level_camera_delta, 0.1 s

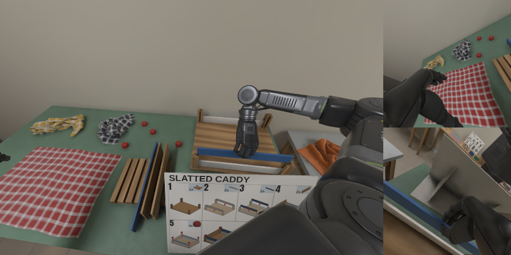R 216 470 331, 0 100 -1, -6 -1 -100, 3, tips 15 37 124, 22 56 125, 4 56 125, -13 55 122, -28 54 109. L -480 315 146, 0 100 0, 26 0 -97, 96, tips 15 12 123, 21 -106 124, 4 -106 125, -13 -107 122, -28 -104 102. Base. Head -25 45. Camera 629, 0 71 71, 100 0 0

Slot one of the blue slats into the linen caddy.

R500503500500501500497t500514495i499491497m500496498r501498499l500501500 L500500500
